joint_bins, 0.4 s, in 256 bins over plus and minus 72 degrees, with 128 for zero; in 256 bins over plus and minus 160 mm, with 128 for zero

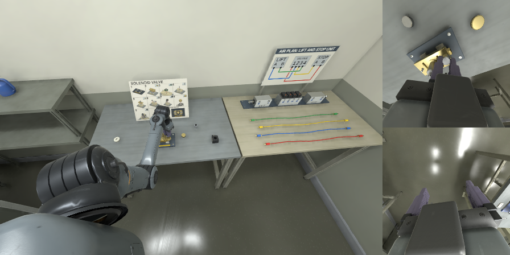R joints -30 98 12 120 -71 -3 122, 330 -457 242, 0 0 -100, 0 -100 0, 94. L joints 8 12 62 83 -11 -98 -20, 278 658 84, 0 0 -100, 53 -85 0, 19. Torso joints 612. Base. Head 66 52. Camera 191 69 879, 25 57 -78, 91 -41 0

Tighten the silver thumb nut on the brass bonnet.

128 128 128 128 128 128 128 255 129 128 129 130 126 126 125 51 128 128 128 128 128 128
